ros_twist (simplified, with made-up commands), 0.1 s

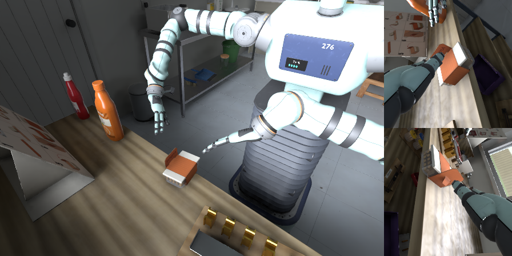R 482 -396 786, 38 -7 -92, 56 81 17, 25, tips 47 87 62, 22 121 80, 4 129 85. L 492 -54 827, 23 9 -97, -38 93 -1, 24, tips 47 -87 62, 22 -120 82, 3 -128 85. Camera 870 90 1258, -61 -48 -63, -61 79 -2

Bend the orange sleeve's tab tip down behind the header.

right_twist: {linear: {x: -0.001, y: -0.006, z: 0.004}, angular: {x: 0.00, y: 0.00, z: 0.00}}
right_gripper: {position: 0.025}
right_thumb: {thumb_x: 0.000, thumb_y: 0.000, thumb_z: 0.000}
right_index: {index_x: 0.000, index_y: 0.000, index_z: 0.000}
right_middle: {middle_x: 0.000, middle_y: 0.000, middle_z: 0.000}
left_twist: {linear: {x: -0.003, y: 0.007, z: 0.003}, angular: {x: 0.00, y: 0.00, z: 0.00}}
left_gripper: {position: 0.025}
left_thumb: {thumb_x: 0.000, thumb_y: 0.000, thumb_z: 0.000}
left_index: {index_x: 0.000, index_y: 0.000, index_z: 0.000}
left_middle: {middle_x: 0.000, middle_y: 0.000, middle_z: 0.000}
